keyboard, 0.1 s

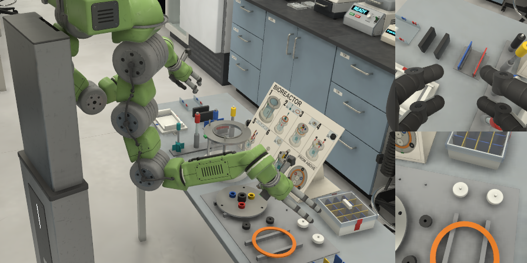R 299 876 1170, 50 77 41, 63 0 -78, 126, tips 18 -99 128, 18 100 130, -18 100 130, -18 -100 130. L 1 786 1777, 42 75 50, 76 0 -65, 36, tips 18 26 147, 18 -26 146, -18 -26 146, -18 26 146. Base. Camera 1033, 2 49 87, 100 -3 0

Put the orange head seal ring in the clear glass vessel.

R> index 0 -1 2 middle 0 -1 2 ring 0 1 2 L> x1
